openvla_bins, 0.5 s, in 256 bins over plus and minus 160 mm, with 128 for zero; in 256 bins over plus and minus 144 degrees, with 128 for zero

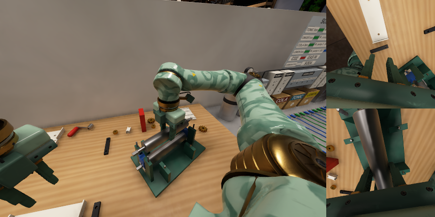R 16 95 418, 0 83 55, 64 43 -64, 40. L -246 160 216, -1 83 55, 33 -52 79, 29. Base. Head -47 34. Camera 462, 0 -83 -56

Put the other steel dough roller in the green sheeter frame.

130 147 141 128 128 128 64 128 128 128 128 128 128 66 128 128 128 128 128
